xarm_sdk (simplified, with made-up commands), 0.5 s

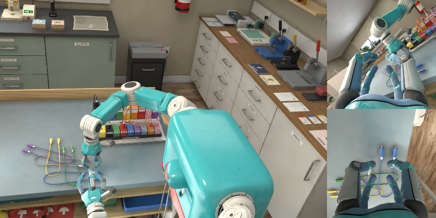R 397 -332 70, 0 0 -100, 74 68 -1, 38, tips 0 -26 123, 25 0 123, 0 26 123, -26 0 123. L 414 -150 183, 8 -96 25, -100 -8 0, 29, tips 0 21 123, 22 0 123, 0 -22 123, -22 0 123. Base. Camera 463 745 1123, -26 -78 -56, -96 24 12
right.set_servo_cartesian([397.4, -331.8, 70.1, -179.7, 0.0, 132.5])
right.set_gripper_position(259)
right.move_thumb(0.0, -26.0, 122.9)
right.move_index(25.5, 0.0, 123.5)
right.move_middle(0.0, 25.8, 123.2)
right.move_ring(-25.9, 0.0, 123.4)
left.set_servo_cartesian([414.4, -150.2, 183.1, -0.2, -75.4, 95.1])
left.set_gripper_position(198)
left.move_thumb(0.0, 21.3, 122.7)
left.move_index(21.5, 0.0, 123.4)
left.move_middle(0.0, -21.5, 123.0)
left.move_ring(-21.7, 0.0, 123.3)
base.move(0.0, 0.0, 0.0)

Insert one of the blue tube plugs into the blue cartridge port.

right.set_servo_cartesian([395.6, -331.0, 21.4, -183.4, 3.7, 131.9])
right.set_gripper_position(258)
right.move_thumb(0.0, -25.3, 123.1)
right.move_index(25.6, 0.0, 123.4)
right.move_middle(0.0, 25.9, 123.2)
right.move_ring(-25.9, 0.0, 123.5)
left.set_servo_cartesian([414.2, -150.3, 183.1, -0.2, -75.4, 95.1])
left.set_gripper_position(199)
left.move_thumb(0.0, 21.4, 122.7)
left.move_index(21.7, 0.0, 123.3)
left.move_middle(0.0, -21.2, 123.1)
left.move_ring(-21.6, 0.0, 123.4)
